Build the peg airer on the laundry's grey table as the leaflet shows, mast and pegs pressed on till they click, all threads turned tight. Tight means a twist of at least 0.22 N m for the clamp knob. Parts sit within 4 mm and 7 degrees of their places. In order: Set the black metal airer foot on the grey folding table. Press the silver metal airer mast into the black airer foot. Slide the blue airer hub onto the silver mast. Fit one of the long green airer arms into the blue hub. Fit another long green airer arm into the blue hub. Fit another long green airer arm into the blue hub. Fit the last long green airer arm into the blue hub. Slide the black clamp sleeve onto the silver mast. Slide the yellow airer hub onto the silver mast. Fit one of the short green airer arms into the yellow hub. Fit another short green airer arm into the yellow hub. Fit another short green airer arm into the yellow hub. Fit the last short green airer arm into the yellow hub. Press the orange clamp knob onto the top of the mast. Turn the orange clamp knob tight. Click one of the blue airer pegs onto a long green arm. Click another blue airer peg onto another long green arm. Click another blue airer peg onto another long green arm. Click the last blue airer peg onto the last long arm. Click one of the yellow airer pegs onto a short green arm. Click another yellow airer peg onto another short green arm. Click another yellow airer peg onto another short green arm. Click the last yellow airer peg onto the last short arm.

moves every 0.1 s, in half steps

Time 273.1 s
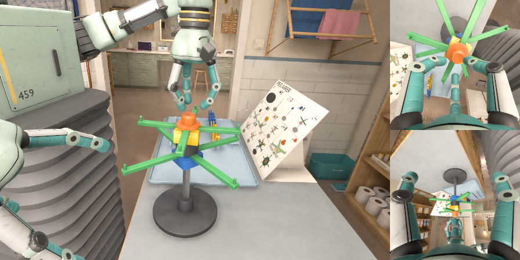C525 R461549303530581550447471580142t500418647i571541646m429541646e387514234 L501535370500600500433500426036t500525647i523486647m477487647e496476439

L522478628500434500500m505502500
L528498653500422500500t500497499i497502499m504502499
L529510661500416500500t500499500i498501500m502501500
L529520661500414500500
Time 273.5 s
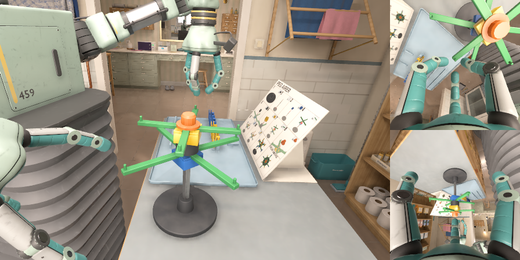C525 R461549303530582549447471580142t500418647i571541646m429541646e387514234 L506535395500600500473500404028t500521646i520489647m481489647e492477461

L529528659502414500500t500501500
L527534657502416500500
L527540657502416500500
L527544657500416500500
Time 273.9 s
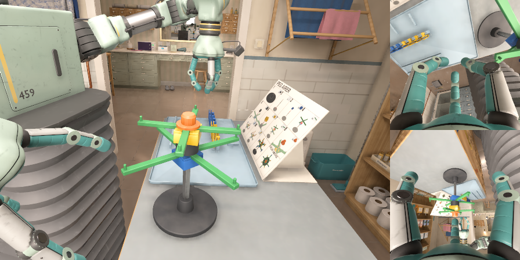C525 R461549303530581549447471580142t500418647i571541646m429541646e387514234 L511540419500600500518500402028t500522646i520489647m481489647e482485484

L527548657500418500500
L528552655500418500500
L528556653502420500500
L527560651502420498500
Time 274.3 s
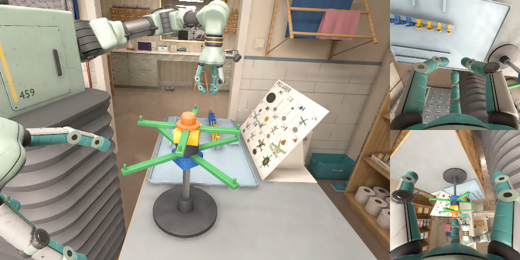C525 R461549303530582549447471580142t500418647i571541646m429541646e387514234 L518551449499600499568500426028t500522646i520489647m481489647e471495500

L527566649502422498500
L526570645502422498500
L526578641502424500500
L523588634500428500500
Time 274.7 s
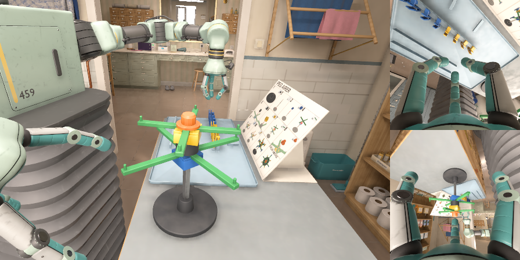C525 R461549303530582549447471580142t500418647i571541646m429541646e387514234 L523564474500600499594500465028t500522646i520489647m481489647e461504508

L523596626500434500500
L516602604502444498500
L513598577502458498500
L506584546502474498500
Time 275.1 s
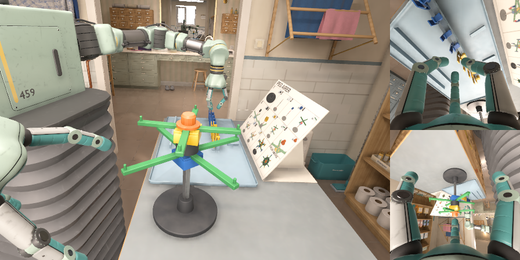C525 R461549303530582549447471580142t500418647i571541646m429541646e387514234 L526582492499600499600501497028t500522646i520489647m481489647e459510510

L502562521e512512492
L499534506500496498500
hold
hold
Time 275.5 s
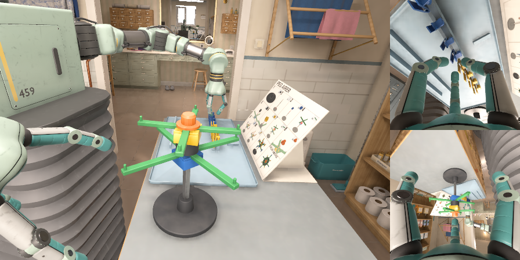C525 R461549303530582549447471580142t500418647i571541646m429541646e387514234 L527588494500600500600500500028t500522646i520489647m481489647e460512509

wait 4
L498496498
L499496496
hold
hold
